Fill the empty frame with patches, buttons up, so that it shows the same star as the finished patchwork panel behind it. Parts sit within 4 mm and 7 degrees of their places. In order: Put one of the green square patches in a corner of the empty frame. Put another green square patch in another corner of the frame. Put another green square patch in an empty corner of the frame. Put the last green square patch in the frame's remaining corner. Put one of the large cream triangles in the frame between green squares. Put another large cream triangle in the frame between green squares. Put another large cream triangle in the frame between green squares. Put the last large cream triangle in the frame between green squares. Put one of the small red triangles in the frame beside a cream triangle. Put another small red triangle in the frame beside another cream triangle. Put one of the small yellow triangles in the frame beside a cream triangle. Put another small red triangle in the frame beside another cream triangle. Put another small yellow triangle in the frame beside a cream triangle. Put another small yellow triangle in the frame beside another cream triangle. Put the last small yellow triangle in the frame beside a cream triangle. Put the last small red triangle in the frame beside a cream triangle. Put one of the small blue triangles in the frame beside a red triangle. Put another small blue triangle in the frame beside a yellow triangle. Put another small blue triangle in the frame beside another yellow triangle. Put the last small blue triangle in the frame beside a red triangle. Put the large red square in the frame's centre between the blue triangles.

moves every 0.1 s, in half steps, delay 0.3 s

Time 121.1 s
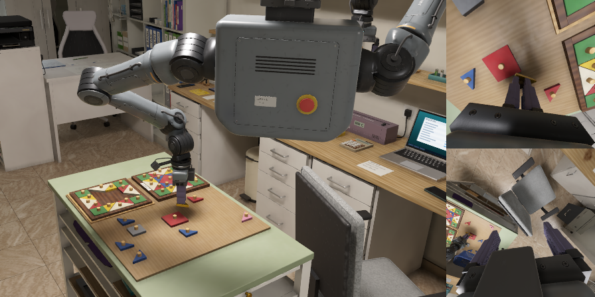C523 R612585642500600500598500482094e643507574 L460701610500600500497500600011e403589583

L418500542500464500500
L418500542502464499500
L419500541502464499500
L421500539500464500500
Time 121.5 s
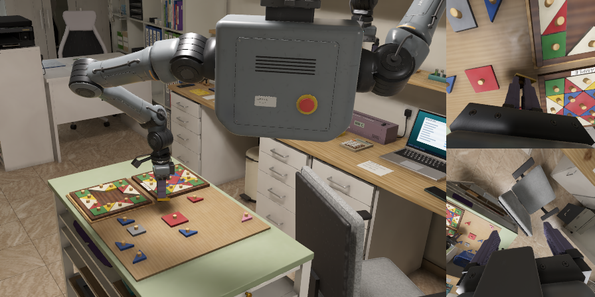C523 R612585642500600500598500482094e643507574 L442701620499600500470500595011e400583580

L426500537501464502500e501492508
L439502532501466502500
L453506524500472500500
L473520513500482500500
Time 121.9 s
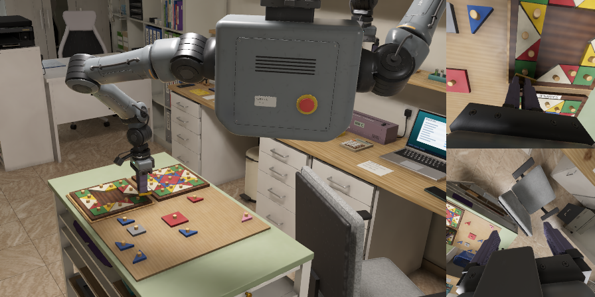C523 R612585642500600500598500482094e643507574 L423701629500600500444500583011e399581580

L489528504500490500500
L498520501
hold
L500500500
